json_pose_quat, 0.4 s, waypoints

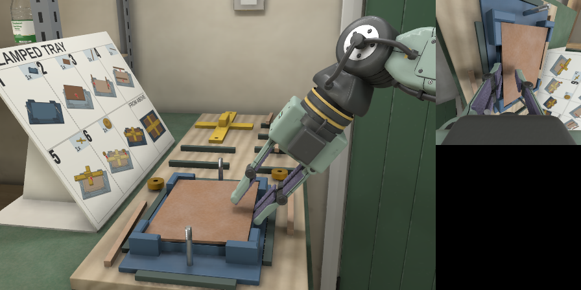R 695 -37 64, 54 -21 -82, 76 -30 58, 27. Base. Camera 839 457 326, -18 -93 -33, -98 20 -2
{"arm": {"position": [0.695, -0.037, 0.064], "rotation": [0.250, 0.787, 0.537, 0.171], "gripper": 0.027}, "base": [0.000, 0.000, 0.000]}

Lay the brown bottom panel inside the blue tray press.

{"arm": {"position": [0.695, -0.037, 0.063], "rotation": [0.250, 0.787, 0.538, 0.170], "gripper": 0.030}}
